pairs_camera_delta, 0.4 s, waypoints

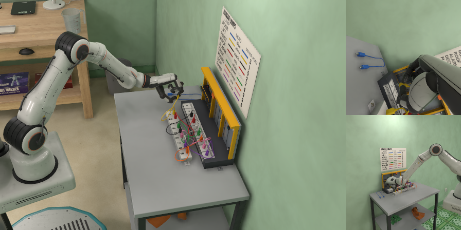R 32 -85 1850, 60 72 35, 70 -69 19, 0, tips 25 51 153, 28 79 156, 10 64 89, -15 61 79, -31 60 72. Base. Camera 2033, 4 -76 -65

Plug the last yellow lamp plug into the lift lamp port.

position x=+27 y=+4 z=-22 rotation rx=-15.4 ry=+6.2 rz=+1.7 grip=+1 thumb thumb_x=+2 thumb_y=+13 thumb_z=-6 index index_x=+1 index_y=-13 index_z=-8 middle middle_x=+0 middle_y=+0 middle_z=+0 ring ring_x=+0 ring_y=+0 ring_z=+0 little little_x=+1 little_y=+0 little_z=+0 | base forward=+0 left=+0 turn_left=+0.0
